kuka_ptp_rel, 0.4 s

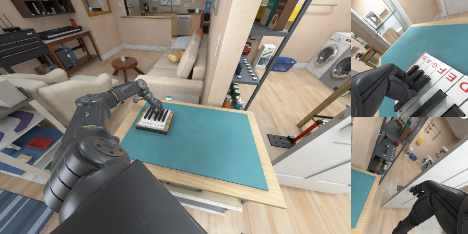R joints 162 31 -135 76 -54 76 -151, 517 -217 1413, 0 0 -100, 100 0 0, 81, tips 13 -10 103, 18 89 104, 3 90 105, -11 90 102, -24 88 86. L joints 35 72 -44 61 118 -75 -91, 443 517 894, -2 1 -100, -43 91 1, 7, tips 12 -30 105, 18 -49 106, 3 -49 105, -11 -48 102, -23 -45 92. Torso joints 763. Base. Head 42 46. Camera 113 55 1434, 52 46 -72, 67 -74 0

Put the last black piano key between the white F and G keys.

R: PTP_REL {A1 -0.09, A2 -0.10, A3 0.02, A4 -0.11, A5 0.02, A6 0.00, A7 -0.01}
L: PTP_REL {A1 -0.70, A2 0.13, A3 0.17, A4 0.34, A5 0.27, A6 0.94, A7 -0.42}
L: GRIP(0.0)
